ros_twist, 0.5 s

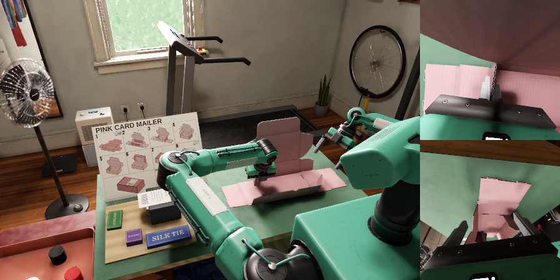R 600 -292 85, -6 55 -83, -97 -24 -8, 107. L 619 13 17, 30 -3 -95, -11 -99 0, 2. Base. Camera -248 456 844, 81 -23 -54, -28 -96 -2

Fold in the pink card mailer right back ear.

right_twist: {linear: {x: 0.002, y: 0.005, z: -0.013}, angular: {x: 0.00, y: 0.00, z: 0.00}}
right_gripper: {position: 0.107}
left_twist: {linear: {x: 0.000, y: 0.000, z: 0.000}, angular: {x: 0.00, y: 0.00, z: 0.00}}
left_gripper: {position: 0.000}
cmd_vel: {linear: {x: 0.000, y: 0.000}, angular: {z: 0.000}}
